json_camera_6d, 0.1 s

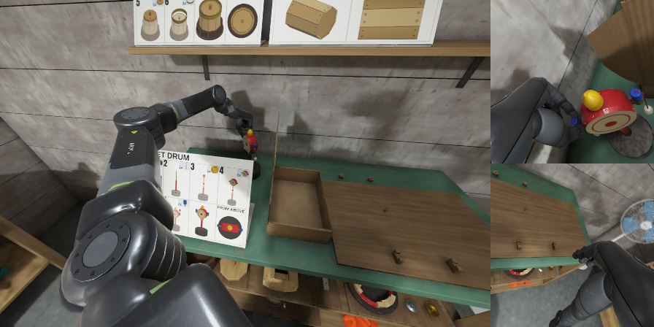R 447 215 233, 2 78 63, 74 -43 51, 96, tips 15 -12 123, 21 106 124, 4 106 125, -13 107 122, -28 104 102. L 3 -135 797, 11 75 65, -85 41 -33, 4, tips 16 -32 125, 16 -58 126, 7 -44 68, -10 -42 60, -22 -40 54. Base. Head 48 38. Camera 599, -2 -78 -63
{"right": {"position": [0.447, 0.215, 0.233], "rotation": [-0.670, -0.457, 0.585, 0.742, -0.430, 0.513], "gripper": 0.096, "thumb": [0.015, -0.012, 0.123], "index": [0.021, 0.106, 0.124], "middle": [0.004, 0.106, 0.125], "ring": [-0.013, 0.107, 0.122], "little": [-0.028, 0.104, 0.102]}, "left": {"position": [0.003, -0.135, 0.797], "rotation": [0.512, 0.515, -0.688, -0.852, 0.407, -0.330], "gripper": 0.004, "thumb": [0.016, -0.032, 0.125], "index": [0.016, -0.058, 0.126], "middle": [0.007, -0.044, 0.068], "ring": [-0.010, -0.042, 0.060], "little": [-0.022, -0.040, 0.054]}, "base": [0.000, 0.000, 0.000], "head": [0.837, 0.663]}

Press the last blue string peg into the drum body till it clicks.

{"right": {"position": [0.447, 0.215, 0.233], "rotation": [-0.670, -0.457, 0.585, 0.742, -0.431, 0.513], "gripper": 0.096, "thumb": [0.015, -0.012, 0.123], "index": [0.021, 0.106, 0.124], "middle": [0.004, 0.106, 0.125], "ring": [-0.013, 0.107, 0.122], "little": [-0.028, 0.104, 0.102]}, "left": {"position": [0.000, -0.144, 0.793], "rotation": [0.512, 0.515, -0.688, -0.852, 0.407, -0.330], "gripper": 0.006, "thumb": [0.016, -0.030, 0.125], "index": [0.016, -0.060, 0.126], "middle": [0.007, -0.044, 0.067], "ring": [-0.010, -0.042, 0.060], "little": [-0.021, -0.041, 0.054]}, "base": [0.000, 0.000, 0.000], "head": [0.836, 0.663]}
